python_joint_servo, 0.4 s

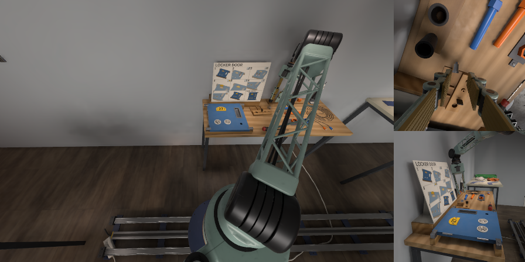R joints 59 69 44 2 84 38, 538 -830 108, -12 27 -96, -98 11 16, 36. Torso joints 149. Base. Camera 48 174 774, 56 -30 -77, -47 -88 0
arm.servo_j([1.032, 1.196, 0.776, 0.030, 1.467, 0.667])
arm.gripper.move(0.036)
torso.move(0.149)
base.move(0.000, 0.000, 0.000)

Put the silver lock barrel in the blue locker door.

arm.servo_j([1.017, 1.193, 0.867, 0.034, 1.377, 0.670])
